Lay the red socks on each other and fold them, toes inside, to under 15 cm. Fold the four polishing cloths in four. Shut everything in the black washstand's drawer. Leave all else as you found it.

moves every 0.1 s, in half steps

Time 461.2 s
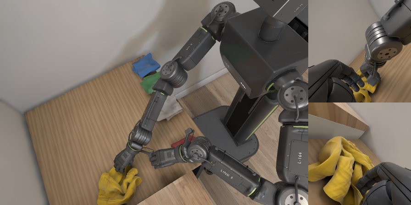C561 R449744296485598487426480435026t513520604i518558605m503559605r490558602l476561592e508687382 L490712298474596505596525512030t513482604i518439605m504440605r490439603l477437592e588681258

R503498503508500492500t500505499i500497499m500499499r500494500l500494500
R505496504508500492500t501512497i500493498m500497499
Rt502522493i500488497m500494498e502480484
R503494503501500498500t503530487i499484495m500491498l501498500
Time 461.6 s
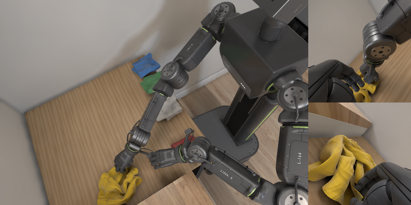C561 R450744296489599490426485435004t514535600i518550603m503555604r490553602l476555592e509685379 L490713298474596505596525512030t513482604i518439605m504440605r490439603l477437592e588681258

R503496503497500501500t503525487i499486495m500491497r500498500l501498500
R503496503i499487495m500492498r500497500l500496500
R503496503497500503500t503516491i500485495r500496500l500496500
Rt503517491i500484494m501494499r500496500l500496500
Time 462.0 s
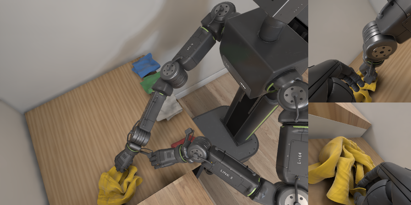C561 R450744296488599489426484435000t514540599i517550604m503549603r490550602l477551592e509684379 L490712298474596505596525512030t513482604i518439605m504440605r490439603l477437592e588681258

R503498503497500503500t503518490i500483493m501494498r500496500l500497500
R503498503497500503500t503519489i500482493m501493498r500496500l500497500
R503498503496500505500t504520488i501481492l500497500
hold
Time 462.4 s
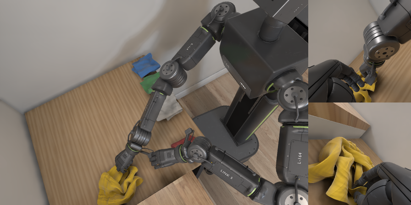C561 R450744296486598488426481435000t513542599i517549605m504547603r490546602l477548592e508685380 L490712298474596505596525512030t513482604i518439605m504440605r490439603l477437592e588681258

Rt503520488i496482492m500492497r500498500l500498500
R503498503497500503500i502480492
Rt506520488l500498500
Ri501479491r500499500
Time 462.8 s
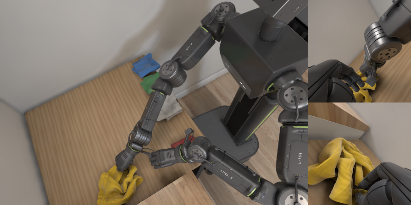C561 R450744296485598486426479435000t511542599i515550605m504547604r490544602l477546592e507685381 L490712298474596505596525512030t513482604i518439605m504440605r490439603l477437592e588681258

Rt506522487m500492497r500499500l500498500
Ri501479490m500491496
Rr500499500
Ri497479490r500498500l500499500
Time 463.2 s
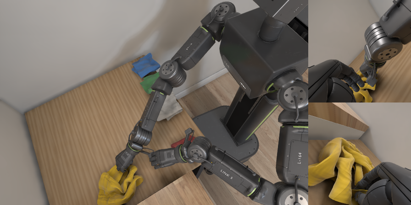C561 R449744296485598486426479435000t512543600i518549605m503546604r490542602l477544592e507685382 L490712298474596505596525512030t513482604i518439605m504440605r490439603l477437592e588681258

Rt505521486
Ri499478490
Rt505522486m501491496l500499500
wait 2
R503486508497502501500t505523485i498477489r500499500l500499500 L506496502500508504500
R504470512495502502500 L509492504502518512500
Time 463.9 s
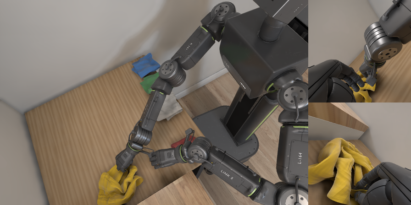C561 R450744296485598486426479436000t513543600i518549606m503545604r490541602l477543592e507685382 L490712298473596506596526511030t513482604i518439605m504440605r490439603l477437592e588681258

R506456518492502503500e460494549 L514490503501528518500
R505448519490502504500m501491495 L516488504501532520500
R507448520490502504500 L516488502501536520500
R505448519488500502500 L516488504502536520500
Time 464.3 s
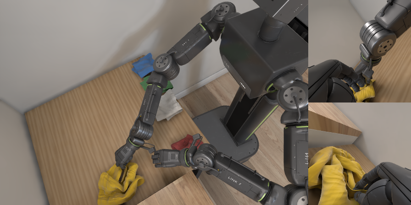C561 R450736298482596481426474438000t513543600i518548606m503545604r490541602l477542592e501685391 L492711299465593512593536493030t513482604i518439605m504440605r490439603l477437592e595678256

R505448519488500502500 L514488502502536520500
R502446520488502502500 L514488503502536520500
R502438527488502504500 L516488502504536521500
R498428536488504504500 L518486503505534519500
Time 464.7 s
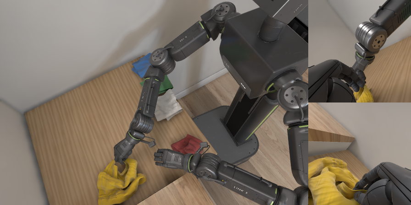C561 R450727301480595475426469440000t513543600i518548606m503545604r490541602l477542592e497684398 L494709299458588521585546476030t513482604i518439605m504440605r490439603l477437592e600674254

R497420544488504504500 L519484501506532518500
R495414548487504501500e470476561 L518484499507530516500
R495414550487504501500 L517482496507528514500
R495412550487504501500 L516482498509530515500
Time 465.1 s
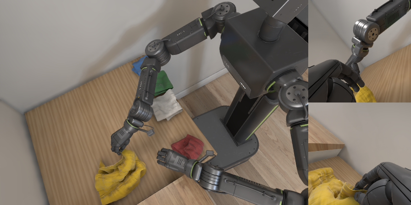C561 R449715307479593470425465444000t512543600i518548606m503545604r490541602l477542592e492681408 L497707299456585530578553465030t513482604i518439605m504440605r490439603l477437592e602669253

R495414550488504502500 L517480501508532516500
R495414548488504504500 L518480503508532516500
R497430540490504502500 L516482504507526516500
hold
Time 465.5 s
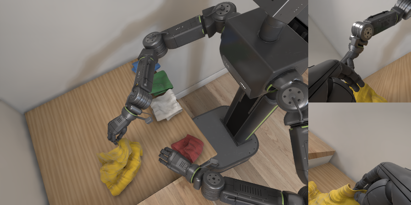C561 R448701314477590464424460448000t512543600i518548606m503545604r490541602l477542592e489678417 L499704299455579541566560455030t513482604i518439605m504440605r490439603l477437592e605675255

R499480513 L506494502
hold
hold
hold
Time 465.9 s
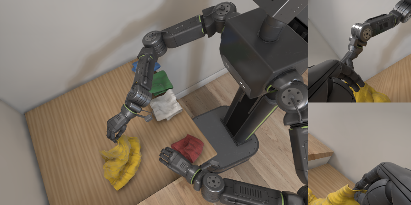C561 R448700315476590463424459449000t512543600i518548606m503545604r490541602l477542592e489678418 L500704299455578543564562454030t513482604i518439605m504440605r490439603l477437592e605676255

hold
Re505514498
Re517544490
Re531574478
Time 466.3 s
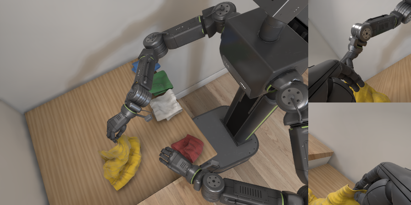C561 R448700315477590463424459449000t512543600i518548606m503545604r490541602l477542592e490680418 L500704299455578543564562454030t513482604i518439605m504440605r490439603l477437592e605676255

Re543590468
R501500503e554594459
Re561590452
R500500504e567584443
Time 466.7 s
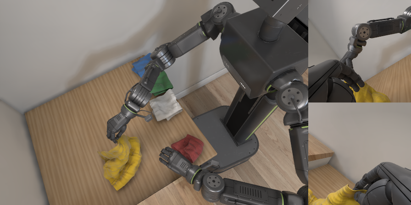C561 R448699315477590463424460448000t512543600i518548606m503545604r490541602l477542592e497693412 L500704299455578543564562454030t513482604i518439605m504440605r490439603l477437592e605676255

Re574576435
R500502506e565558442
Re544534462
hold
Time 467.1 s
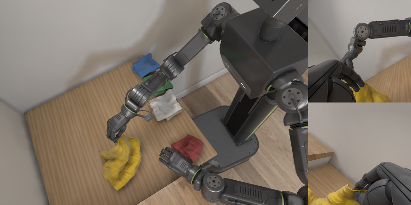C561 R448700315477590463424460449000t512543600i518548606m503545604r490541602l477542592e507703404 L500704299455578543564562454030t513482604i518439605m504440605r490439603l477437592e605676255

hold
hold
hold
hold
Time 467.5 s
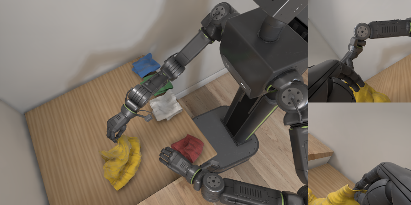C561 R448700315477590463424459449000t512543600i518548606m503545604r490541602l477542592e508704403 L500704299455578543564562454030t513482604i518439605m504440605r490439603l477437592e605676255

hold
R501474520497502501500e483490521 L498498504502506501500
R500450537495502502500e465478542 L496496505505512504500
R499430549492504503500e451464560 L493496506506518507500
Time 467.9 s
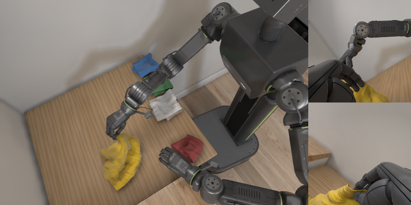C561 R448696318475589462424458450000t512543600i518548606m503545604r490541602l477542592e506703405 L499704299456577546562563453030t513482604i518439605m504440605r490439603l477437592e604677255

R499424554490504502500e447456565 L492496508508520508500
R500422556491504501500e457460558 L493494506507520509500
R500422556491504501500e468468545 L495494507507520509500
R500420556493504501500 L495494507507520509500
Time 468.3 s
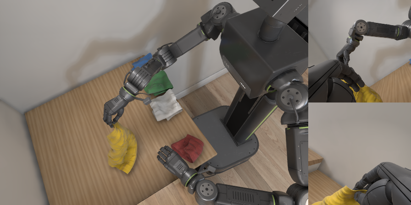C561 R447683326473587459423455454000t512543600i518548606m503545604r490541602l477542592e499697415 L498703300458573553553568449030t513482604i518439605m504440605r490439603l477437592e601681257

R500420556493506501500 L493496506508520508500
R506422565493506501500 L491496507510520508500e465536518
R511426574493508501500e480474548 L488498508510518508500e464540520
R515426580495508502500e474460567 L485498509508516508500e463540522
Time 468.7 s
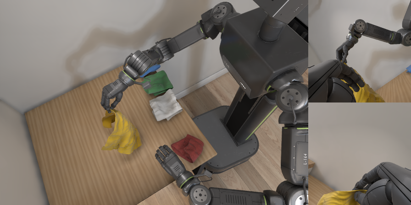C561 R448671336471585456422452459000t512543600i518548606m503545604r490541602l477542592e496694420 L497703301461569561544572447030t513482604i518439605m504440605r490439603l477437592e596686259

R516428582495508502500e470444583 L485500511508514508500e463536522
R518428583495508502500e472432590 L485500511508514508500e460534523
R517432580495508502500e476430590 L485500509508514506500e460530523
R512450559e486446566 Le469522517
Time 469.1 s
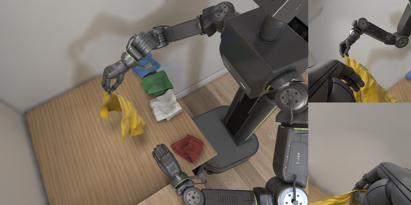C561 R450660349468583455421450464000t512543600i518548606m503545604r490541602l477542592e491684434 L494703303463565567537576447030t513482604i518439605m504440605r490439603l477437592e591692262

L494498504
R505488515 L498498504
hold
hold
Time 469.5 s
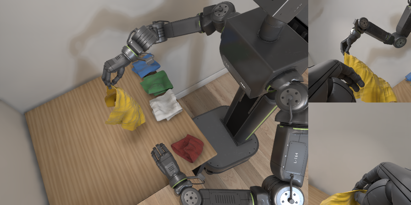C561 R451658351467583455421450464000t512543600i518548606m503545604r490541602l477542592e491681438 L493703303464564568536577447030t513482604i518439605m504440605r490439603l477437592e589693263

hold
hold
hold
R502500501
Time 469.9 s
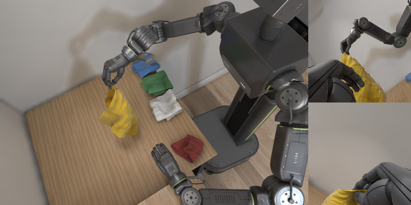C561 R451658351467583455421450464000t512543600i518548606m503545604r490541602l477542592e491681439 L493703303464564568537577447030t513482604i518439605m504440605r490439603l477437592e589693263

L504500500
hold
R502498501
L502498501
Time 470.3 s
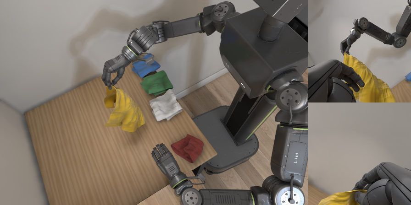C561 R451658351467583455421450464000t512543600i518548606m503545604r490541602l477542592e491681438 L494703303464564568537577447030t513482604i518439605m504440605r490439603l477437592e589693263

hold
hold
L501498503
hold
